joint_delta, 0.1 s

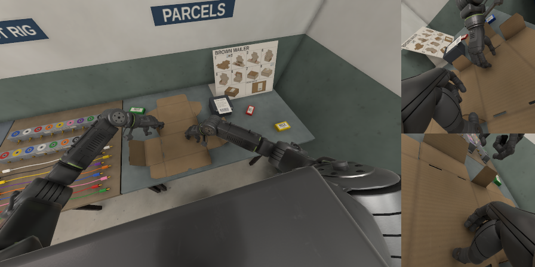R joints 25 31 -51 95 43 -51 -7, 472 -76 15, 0 0 -100, 64 77 0, 40, tips 14 13 105, 17 65 105, 3 66 105, -11 66 102, -23 68 92. L joints 41 35 -52 87 78 -60 -43, 519 98 100, 2 -6 -100, -27 96 -7, 25, tips 13 -13 90, 13 -66 91, 5 -37 62, -9 -34 56, -18 -33 50. Torso joints 855. Base. Head -16 58. Camera 116 -19 661, 50 -14 -85, -27 -96 0

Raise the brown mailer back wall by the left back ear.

R490497499487498526493485t506512498i500501500m500500500r500500500l500500500 L562442485370557426351501t500500500i500501500m500501500r500501500l500501499 T499
